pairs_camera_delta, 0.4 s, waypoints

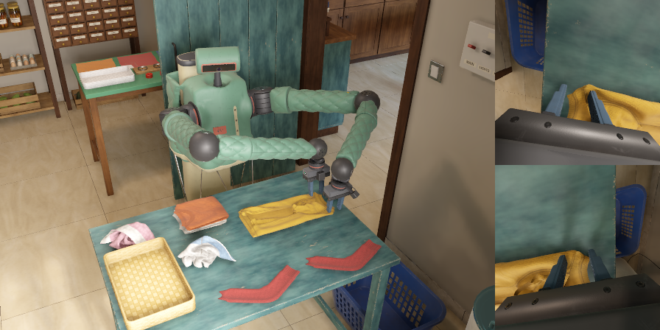R 300 116 2163, 5 89 46, 90 -24 37, 41. L 362 179 2065, -5 79 61, -90 24 -38, 41. Base. Camera 1282, -1 -84 -54

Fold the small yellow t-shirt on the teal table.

R: position x=+0 y=+2 z=+0 | L: position x=+0 y=+1 z=+1 | base forward=+0 left=+0 turn_left=+0.0
